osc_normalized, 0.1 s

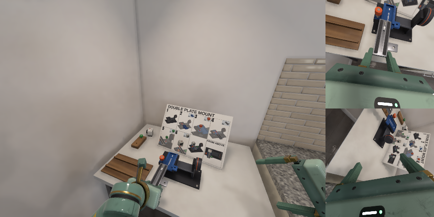R 470 -231 228, 42 61 -67, 53 43 73, 110. L 446 139 109, 70 -9 -71, -14 -99 -1, 38. Base. Head 15 23. Camera 151 23 574, 89 23 -39, 25 -97 0

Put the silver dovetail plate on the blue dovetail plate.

[0.000, 0.000, 0.000, 0.000, 0.000, 0.000, -1.00, 0.009, -0.020, -0.022, -0.003, 0.000, -0.004, 0.55, 0.000, 0.000, 0.000, 0.000, 0.000]
